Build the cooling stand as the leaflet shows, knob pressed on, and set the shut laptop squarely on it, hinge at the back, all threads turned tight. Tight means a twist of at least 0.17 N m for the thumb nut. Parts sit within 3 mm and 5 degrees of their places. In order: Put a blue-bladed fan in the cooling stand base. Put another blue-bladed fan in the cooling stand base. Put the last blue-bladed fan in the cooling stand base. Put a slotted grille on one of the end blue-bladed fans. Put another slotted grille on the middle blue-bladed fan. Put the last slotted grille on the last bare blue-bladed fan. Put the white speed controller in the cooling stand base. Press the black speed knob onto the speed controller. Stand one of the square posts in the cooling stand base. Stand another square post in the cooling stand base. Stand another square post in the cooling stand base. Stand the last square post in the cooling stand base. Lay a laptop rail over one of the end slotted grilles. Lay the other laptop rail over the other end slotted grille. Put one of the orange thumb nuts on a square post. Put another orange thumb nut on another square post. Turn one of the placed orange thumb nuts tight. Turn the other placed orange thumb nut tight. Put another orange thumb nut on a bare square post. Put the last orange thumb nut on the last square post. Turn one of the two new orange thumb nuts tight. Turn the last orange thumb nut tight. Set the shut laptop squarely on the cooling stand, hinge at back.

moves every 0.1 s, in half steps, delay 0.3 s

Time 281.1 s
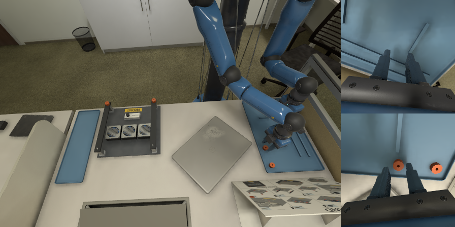C556 R608703333500600500531500405034e560641396 L635696371500600497470503595034e632662449

R500518500
hold
hold
hold
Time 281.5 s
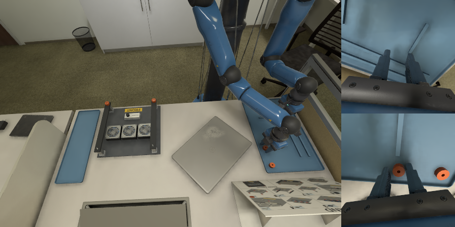C556 R608709333500600500531500405034e560641396 L635696372500600497470503595034e632662449

hold
R500500500500500500466
hold
hold
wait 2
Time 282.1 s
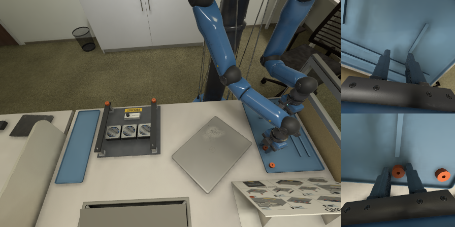C556 R608710333500600500531500405034e560640396 L635696372500600497470503595034e632662449

hold
R497486501500498500500
R491462499500492500500
R472456496500476500500
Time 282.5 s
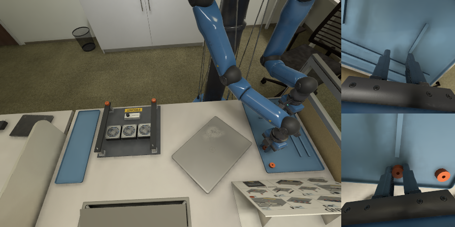C556 R608710333500600500531500405023e560640396 L635696372500600497470503595034e632662449

R446470490500450500500
R429484487500432500500
R423490485500428500500
R421492484500426500500 L494500487
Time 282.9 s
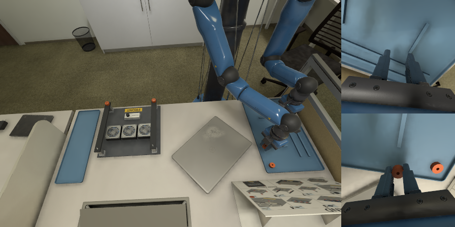C556 R604703332500600500544500410023e558642397 L635696372500600497470503595034e632662449

R421494484501426503500 L485502466
R423498485501426503500 L476502445
R424498484500426500500 L471502430502500501500
R421496484500426500500 L465504420
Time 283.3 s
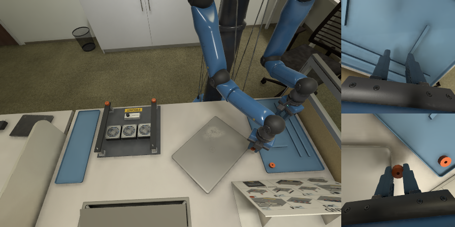C556 R587700328501600500585499448023e549647399 L634696369500600497470503595034e632662448

R421494484499424502500 L462504413
R423496485499424502500 L462504413500500500500
R423496485500426500500 L463502412500498500500
R423496485502426501500 L462502411
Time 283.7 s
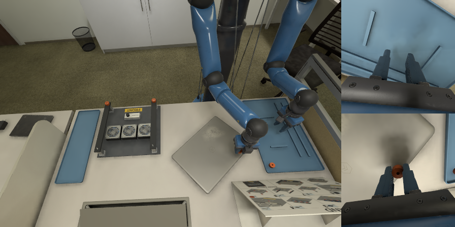C556 R569700325500600500600500502023e542649399 L627697353500600498470502595034e632661433

R423496485501426503500 L462504411500500500500
R423496485499426502500 L462504413
R423494485500426500500 L462502413
R423494485500424500500 L465502420499500502500
